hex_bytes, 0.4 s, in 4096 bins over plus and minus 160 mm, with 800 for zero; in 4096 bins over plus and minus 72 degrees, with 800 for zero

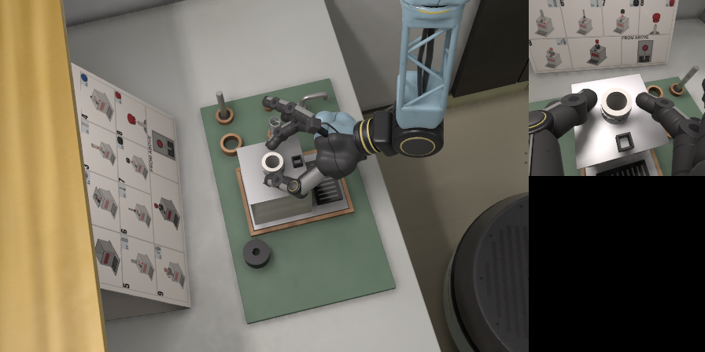R -57 1139 551, -85 53 5, 5 -2 100, 48, tips 0 -37 175, 30 108 170, 0 34 178, -30 105 170. Camera 1307, -6 91 41, 100 7 0

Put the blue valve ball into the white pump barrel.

9879467408247BF7DAABD80080C80180084F7B48008008008008767A4
